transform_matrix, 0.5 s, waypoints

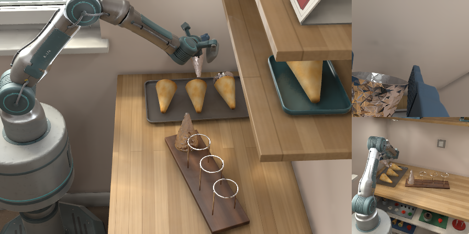R 752 102 211, 59 72 -35, 80 -51 31, 82. Base. Camera 149 -1480 1291, 22 72 -66, 96 -29 0
matrix: -0.050 0.802 0.595 0.752 0.466 -0.508 0.724 0.102 0.883 0.314 -0.349 0.211; gripper: 0.082
base: 0.000 0.000 0.000

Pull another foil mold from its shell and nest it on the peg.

matrix: -0.160 0.651 0.742 0.717 0.953 -0.093 0.287 0.012 0.256 0.754 -0.605 0.230; gripper: 0.080
